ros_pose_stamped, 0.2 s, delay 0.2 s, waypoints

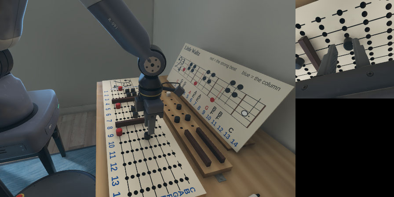R 481 -103 42, -1 0 -100, -1 -100 0, 30. Base. Camera 359 -481 383, 25 83 -50, 96 -28 1
pose: {position: {x: 0.4807, y: -0.1028, z: 0.0416}, orientation: {x: 1.000, y: -0.007, z: -0.003, w: 0.000}}
gripper: {position: 0.0299}
base: {forward: 0.0000, left: 0.0000, turn_left: 0.000}

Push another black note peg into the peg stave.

pose: {position: {x: 0.5421, y: -0.0600, z: 0.0535}, orientation: {x: 1.000, y: -0.008, z: -0.002, w: -0.001}}
base: {forward: 0.0001, left: 0.0000, turn_left: 0.000}
